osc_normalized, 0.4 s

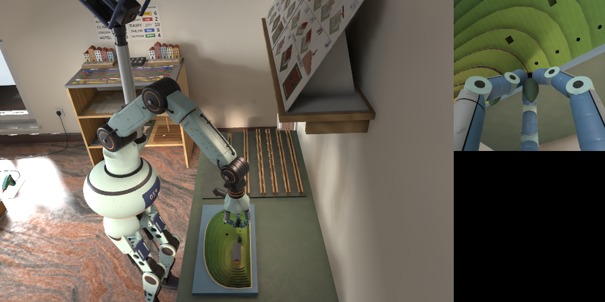R 543 -159 947, 0 1 -100, 71 71 1, 9, tips 0 -11 146, 11 6 146, -11 7 146. Base. Camera 821 -1022 1909, -27 77 -57, 95 29 -6

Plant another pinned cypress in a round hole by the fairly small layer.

[0.045, -0.121, -0.041, 0.000, 0.000, 0.000, 1.00, 0.000, 0.000, 0.000, 0.000, 0.000, 0.000, 0.000, 0.000, 0.000, 0.000, 0.000, 0.000]
